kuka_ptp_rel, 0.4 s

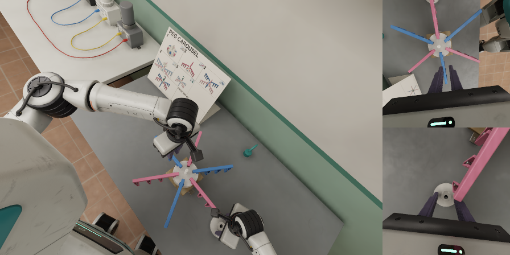R joints 63 85 -82 125 -103 76 -42, 321 -369 24, 0 0 -100, 99 -12 0, 52. L joints 104 -5 -88 73 -79 98 -37, 433 -81 228, 2 5 -100, -90 43 0, 19. Torso joints 355. Base. Camera 209 -156 832, 50 8 -86, 40 -90 14

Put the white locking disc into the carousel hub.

R: PTP_REL {A1 -0.49, A2 -0.32, A3 -0.32, A4 -0.08, A5 -0.84, A6 -0.42, A7 0.44}
